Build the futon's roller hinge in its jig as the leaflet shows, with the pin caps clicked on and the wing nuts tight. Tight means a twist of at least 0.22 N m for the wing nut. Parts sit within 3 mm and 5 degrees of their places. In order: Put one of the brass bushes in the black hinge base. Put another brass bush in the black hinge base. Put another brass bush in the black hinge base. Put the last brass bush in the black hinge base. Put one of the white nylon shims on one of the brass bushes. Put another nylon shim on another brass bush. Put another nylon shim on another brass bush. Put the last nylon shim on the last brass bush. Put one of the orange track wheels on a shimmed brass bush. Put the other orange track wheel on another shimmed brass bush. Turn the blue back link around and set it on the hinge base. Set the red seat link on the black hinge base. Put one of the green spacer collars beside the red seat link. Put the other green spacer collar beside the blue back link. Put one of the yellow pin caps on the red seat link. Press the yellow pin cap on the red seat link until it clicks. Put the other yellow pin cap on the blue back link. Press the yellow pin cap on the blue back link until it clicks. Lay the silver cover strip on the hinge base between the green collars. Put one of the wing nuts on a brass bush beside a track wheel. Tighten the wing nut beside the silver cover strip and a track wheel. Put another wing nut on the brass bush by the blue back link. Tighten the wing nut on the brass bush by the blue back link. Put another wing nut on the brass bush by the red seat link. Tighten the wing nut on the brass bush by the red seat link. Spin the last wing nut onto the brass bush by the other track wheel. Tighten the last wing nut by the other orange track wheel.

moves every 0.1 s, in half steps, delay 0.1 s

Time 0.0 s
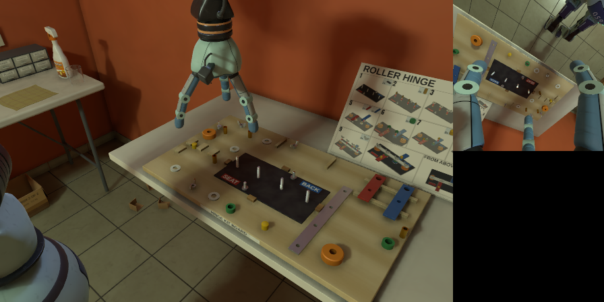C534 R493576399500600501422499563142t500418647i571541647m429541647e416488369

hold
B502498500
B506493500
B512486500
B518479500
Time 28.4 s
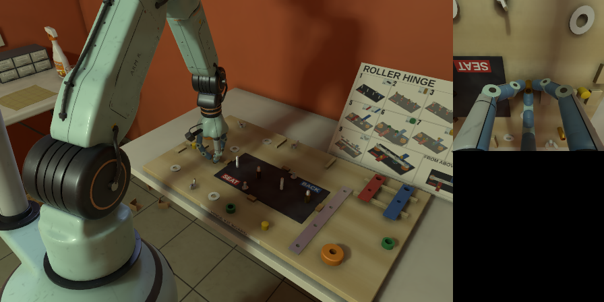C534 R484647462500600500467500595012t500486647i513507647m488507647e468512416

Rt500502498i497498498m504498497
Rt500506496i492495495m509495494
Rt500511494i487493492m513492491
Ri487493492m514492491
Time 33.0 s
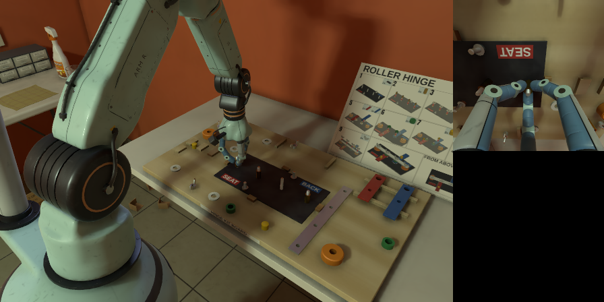C534 R501645454503600501468500595008t500488646i511506646m490505646e475511411

hold
Ri489494494m513491492
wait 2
R500498500t500506497i494497497m507495496
Rt500499500i499500500m500499500
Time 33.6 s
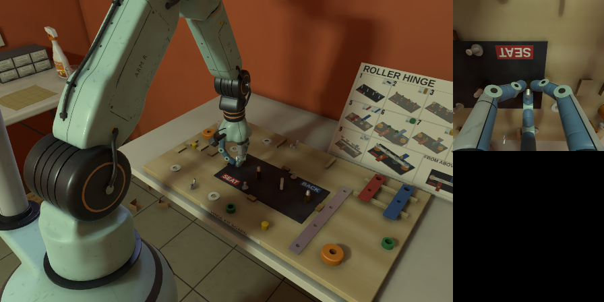C534 R501646454503600501468500595008t500488646i511506646m490505646e475512411

R500498500t500498500i502501500m498501500
R500498500t500496500i504502500m497502500
R500496500t500493500i507504500m493505500
R500494500t500493500i507504501m493505500
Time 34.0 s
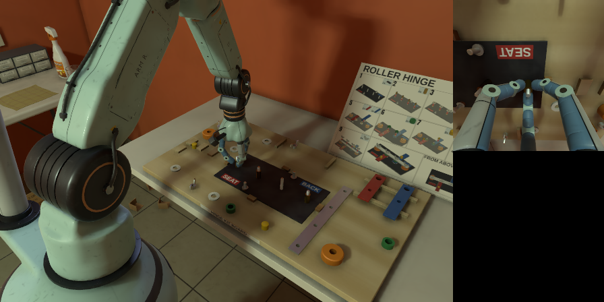C534 R501645454503600501468500595017t500483646i514508646m486507647e475511411

R500482500i504503501m495504500
R500466502t500498500
R497450516
R493446535
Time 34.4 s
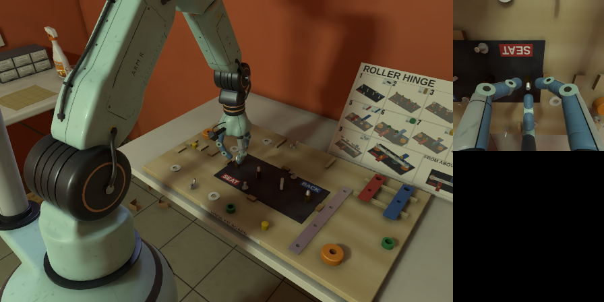C534 R501639456503600501468500595027t500478647i518511647m481511647e473508408

R488464567
R483488592500498502500
R481500602500494502500
R481502602500492502500
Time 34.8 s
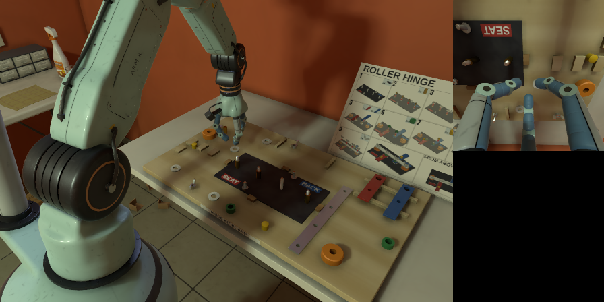C534 R498634474502600500466500594027t500478647i518511647m481511647e470512415

R481500602500492502500
R480500604500492502500
R482502598502492502500
R484506587502492500500
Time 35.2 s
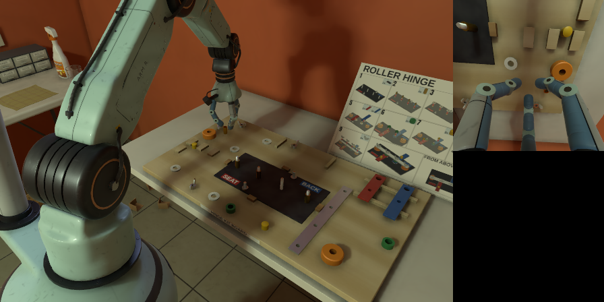C534 R493634496500600499461501592027t500478647i518511647m481511647e469525427

R487520563502494500500
R492534537
R497532516
R499524504
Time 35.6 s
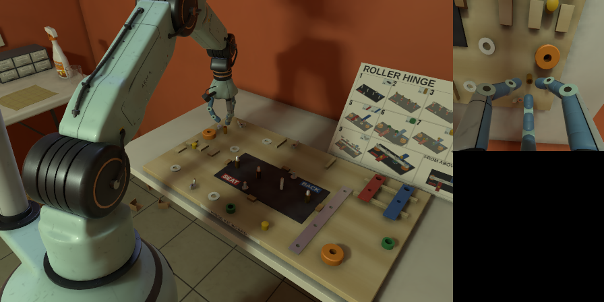C534 R491639505500600499458500591027t500478647i518511647m481511647e469533432

R500514500
hold
hold
hold
hold
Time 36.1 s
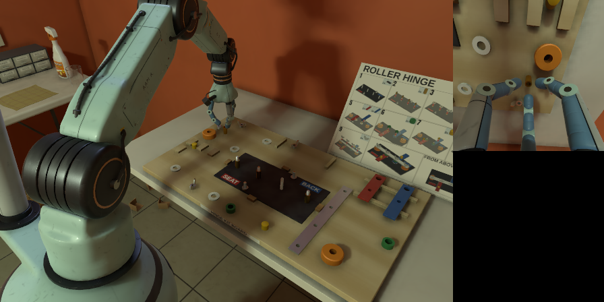C534 R491641505500600500458500591027t500478647i518511647m481511647e469535433

R500514500t500502499i497498498m503498498
R502528502t500506498i493495497m508495497
R502528502t500502499i497498499m503498499
R500522502t500504499i495497498m506497498
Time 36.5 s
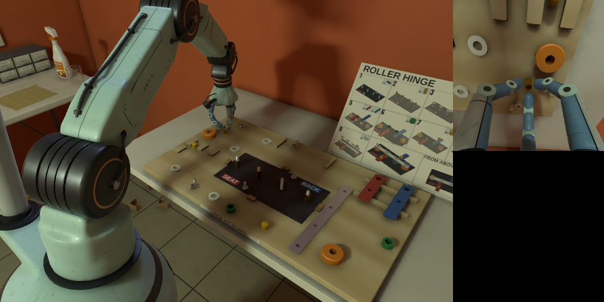C534 R491646505500600500458500591017t500482645i514508645m486508645e469538434

R500512500t500498502i503502502m496502502
hold
Rt500498501m496502502
hold
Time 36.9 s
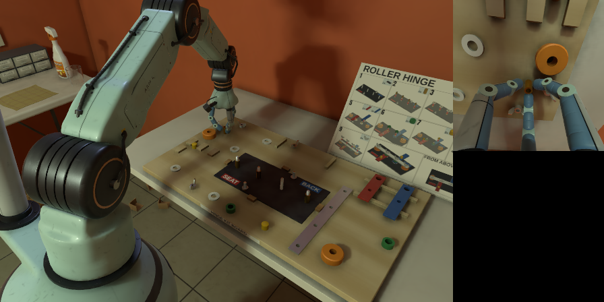C534 R491647505500600500458500591022t500480647i516509646m484509646e469539435

Rt500506500i496498500m504498500
Rt500505500
Rt500505500
Rt500506500i496497500m504497500
Ri496497500m504498500
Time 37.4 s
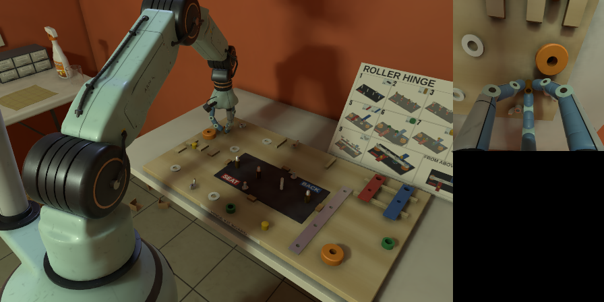C534 R491647505500600500458500591014t500485647i513508647m487508647e469538435

Rt500505500i496497500m504498500
Rt500503498i496498498m503498498
Rt500506496i491495495m508495495
Rt500510494i486492491m513492491
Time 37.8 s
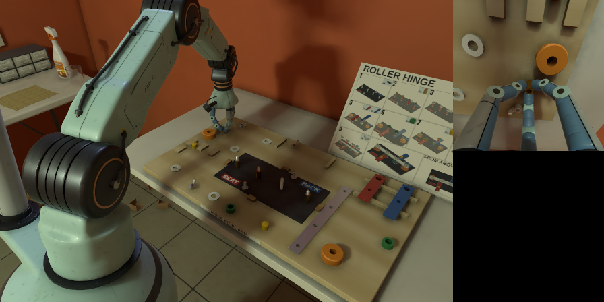C534 R491647505500600500458500591010t500488647i511507647m488507647e469538435

Rt500511494i486492491m514492491
Rm513493492
hold
hold
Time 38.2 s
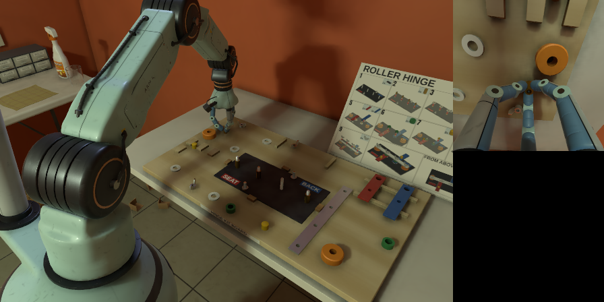C534 R491647505500600500458500591008t500489646i511506646m489506646e469538435

R500482498
R504460493
R514438474
R524430452
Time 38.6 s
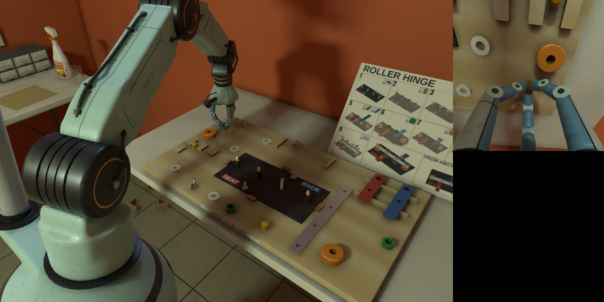C534 R492642504500600500458500591008t500489646i511506646m489506646e469536433

R537442428
R547462412
R551478402
R552490398
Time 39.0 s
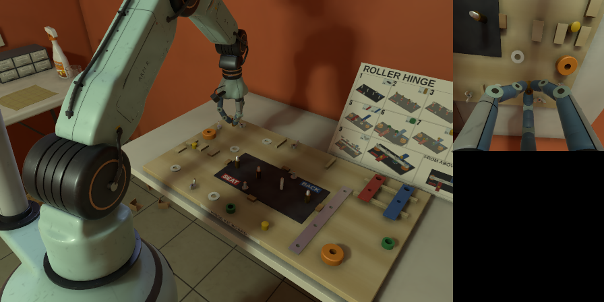C534 R502630485500600501458499591008t500489646i511506646m489506646e473518419

R552496398
R551498400
R551500400
R554500399
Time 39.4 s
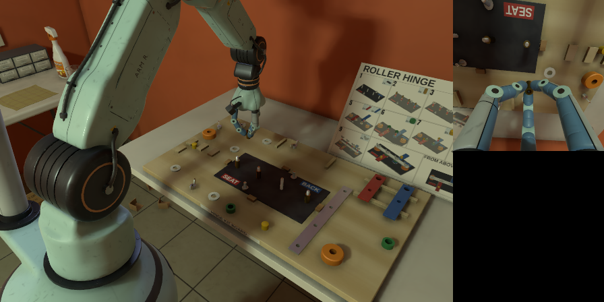C534 R513630463500600501458499591008t500489646i511506646m489506646e477510408

R551500400
R551502400
R549504404
R548506408
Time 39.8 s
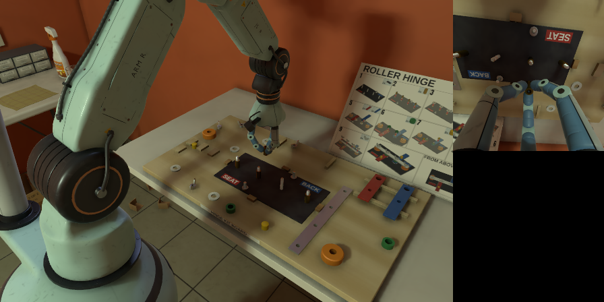C534 R525630442500600501458499591008t500489646i511506646m489506646e481506398

R540510425498500500500
R531516439
R517518467m513494493
R507520487
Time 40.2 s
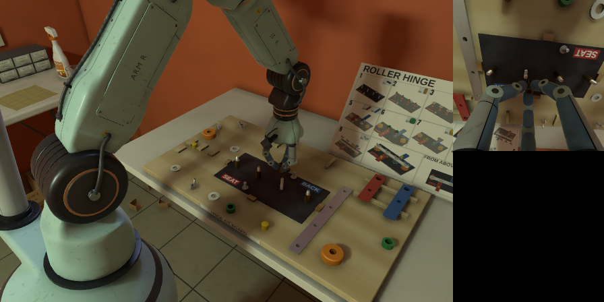C534 R531633429500600501458499591008t500489646i511506646m489506646e485505394

R501514496
hold
hold
hold
hold
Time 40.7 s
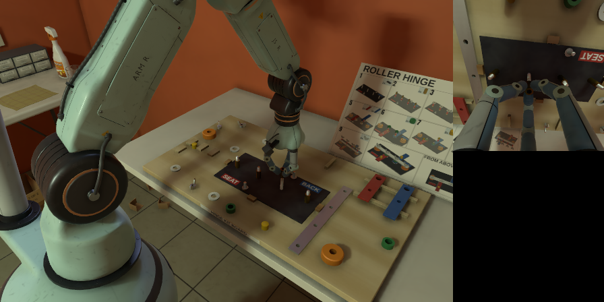C534 R532635428500600500458500591008t500489646i511506646m489506646e486506394

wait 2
R500500500500500502500
R502502502499500504500
R502504502
R500506500
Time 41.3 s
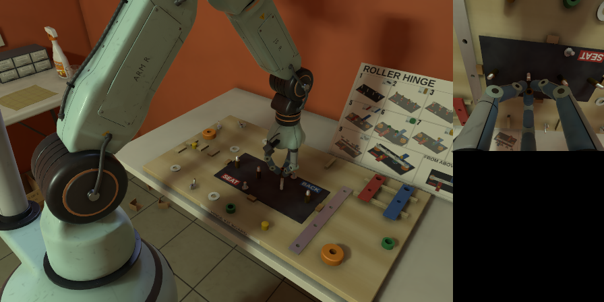C534 R532635428498600500458500591008t500489646i511506646m489506646e487507395

R500506500
R500508500
R500510500
R500512500
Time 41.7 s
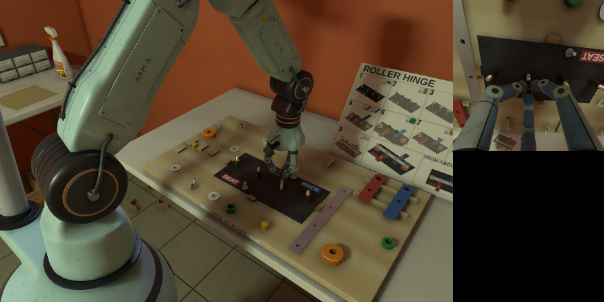C534 R532637428498600500458500591008t500489646i511506646m489506646e487508395

R500510500
R500510500
R500510500
R500510500
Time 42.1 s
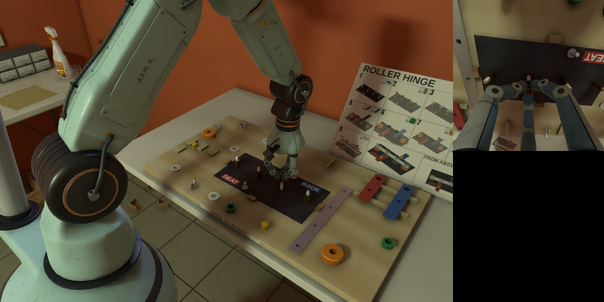C534 R532639428498600500458500591008t500489646i511506646m489506646e489509396

R500510500
R500510500
R500510500
R500510500
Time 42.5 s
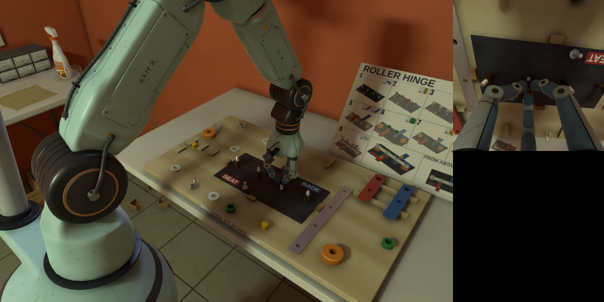C534 R532641428498600500458500591008t500489646i511506646m489506646e489510397

R500510500t500510495i486492491m513494493
R500510500
R500510500
R500510500
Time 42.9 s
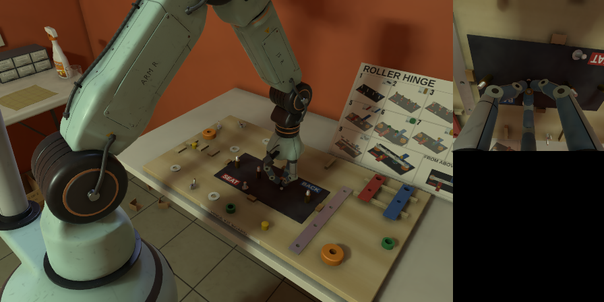C534 R532644428498600500458500591008t500489646i511506646m489506646e490511397

R500510500
R500510502
R500508502
R500504500
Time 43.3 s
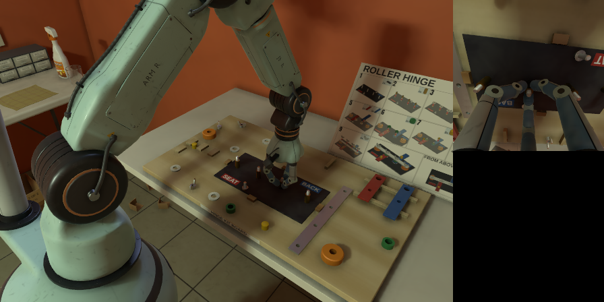C534 R532646428498600500458500591008t500489646i511506646m489506646e492513398

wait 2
Rt500505498i492496496m507497497
R500498500t500499500i499500500m501500500
Rt500498500i502501500m498501500
R500498500t500496500i503502500m496502500
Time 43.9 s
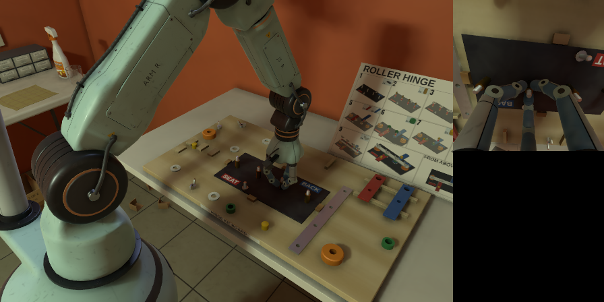C534 R532646428498600500458500591009t500488647i511506647m489507647e492513398

R500496500t500489499i509505499m491505499
R500494500t500485500i513508500m487508500
R500480500t500488500i510506500m490506500
R494464499
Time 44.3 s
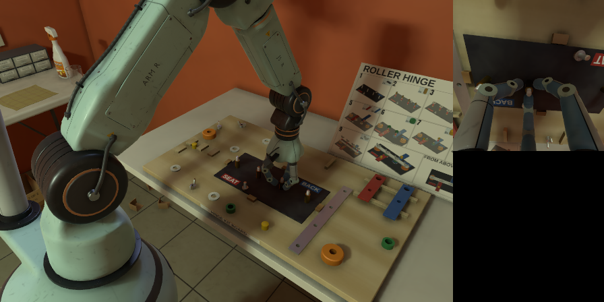C534 R532645428498600500458500591032t500476646i521512646m479512646e491512398

R468458495500502500500m499501500
R436462493500504500500
R412474492500504500500
R398488491500506500500
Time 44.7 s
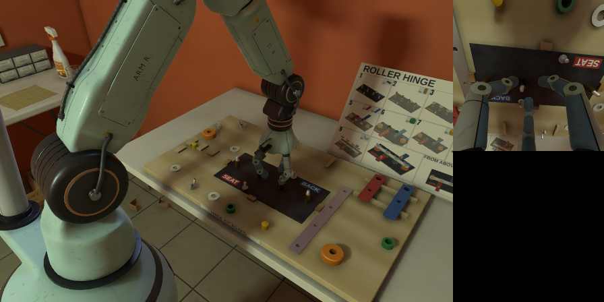C534 R525637427499600500460500591040t500472646i524514646m476514646e484505395

R392498490500506500500
R392504488500506500500
R396512489500506500500
R406522491500506500500
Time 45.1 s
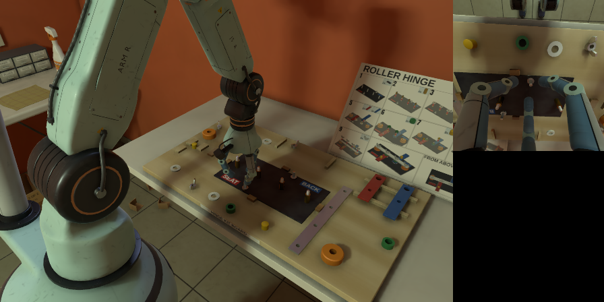C534 R502636425500600500464500593040t500472646i524514646m476514646e472498393

R426534493500506502500
R450542496500504502500
R476536497
R490528498
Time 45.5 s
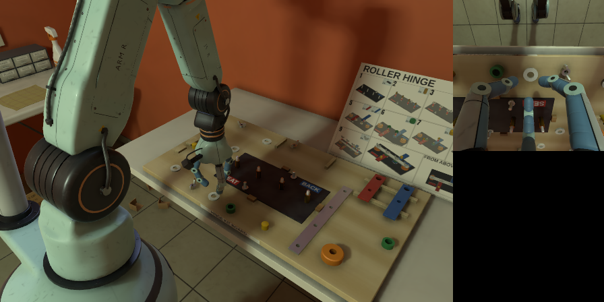C534 R486643423500600500467500595040t500472646i524514646m476514646e469499397

R498514500
hold
hold
hold
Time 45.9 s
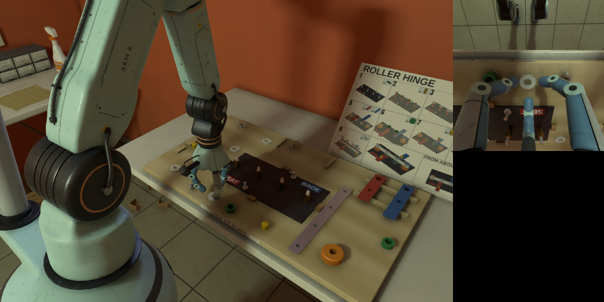C534 R485646423500600500467500595040t500472646i524514646m476514646e470501400

hold
R500508500
R500516498
R502516498
R502512498
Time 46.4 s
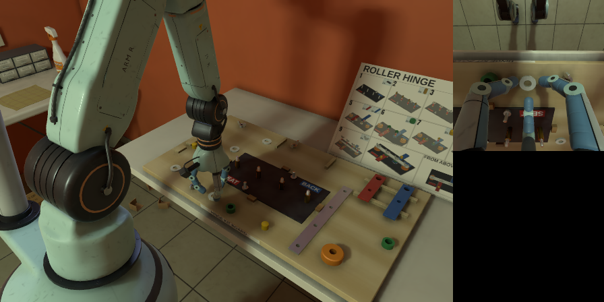C534 R485648423500600500467500595040t500472646i524514646m476514646e471502401

hold
hold
hold
Rt500505500i496498500m504498500
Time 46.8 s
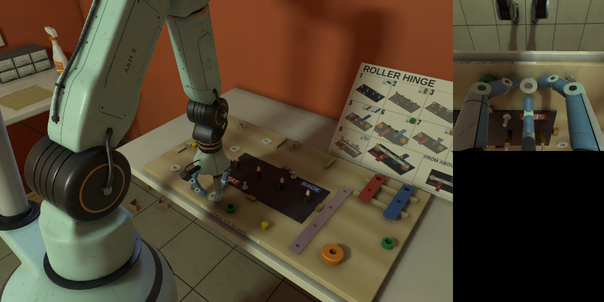C534 R485649423500600500467500595040t500472646i524514646m476514646e472503402

hold
Ri496498500m504498500
Rt500505500i496498500m504497500
Rt500505500i496498500
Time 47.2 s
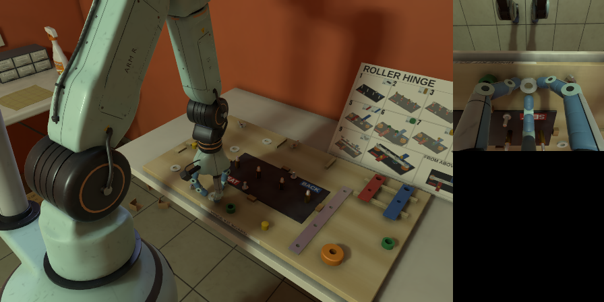C534 R485649423500600500467500595031t500477646i520512646m480512646e472503402

Ri496498500m504497500
Rt500505500i496497500m504498500
Rt500505500i496497500m504498500
Rt500505500i500499500m504498500
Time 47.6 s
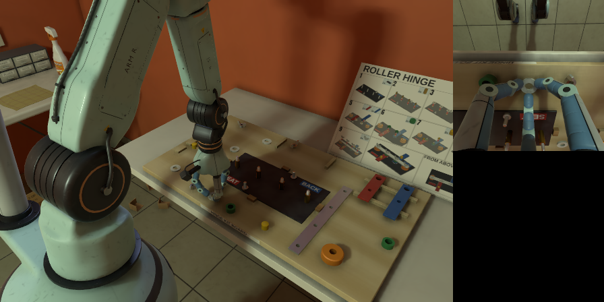C534 R485649423500600500467500595021t500482647i517510647m484510646e472503402

Rt500505500i501500500m499500500
Rt500505500
Rt500502499i496498499m503498499
Rt500504497i491495496m508495496
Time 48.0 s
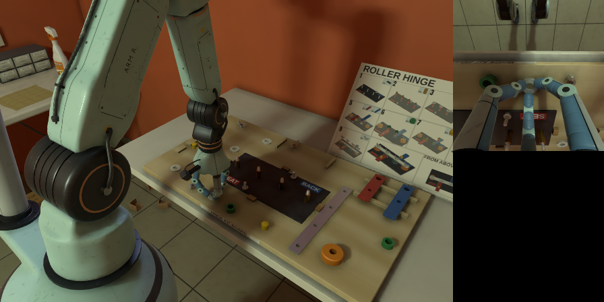C534 R485649423500600500467500595017t500488647i517509647m484509646e472503402

Rt500506496i487493494m513493494
hold
hold
R500486500
R500466500
